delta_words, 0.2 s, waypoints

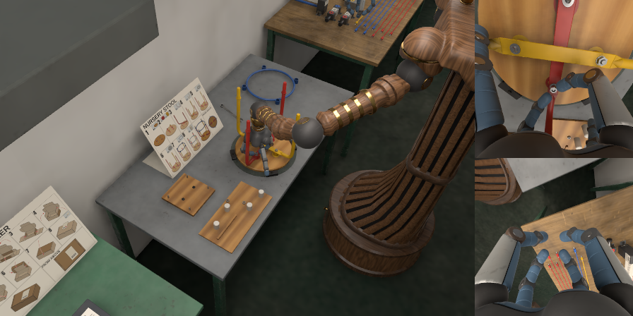R 654 1190 2082, 0 100 0, 13 0 99, 40, tips 0 -30 179, 30 0 179, 0 30 179, -29 0 178. L 103 1531 1364, 0 100 0, 95 0 32, 20, tips 0 20 163, 140 0 162, 0 -20 163, -137 0 164. Base. Camera 1579, 1 75 66, 100 -1 0

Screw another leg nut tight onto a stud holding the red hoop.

R right 0 open 1i500500500m500500500r500500500 L up 1 tipaway 0 open 2t500501500i504500496m500499500r494500496 B500500500
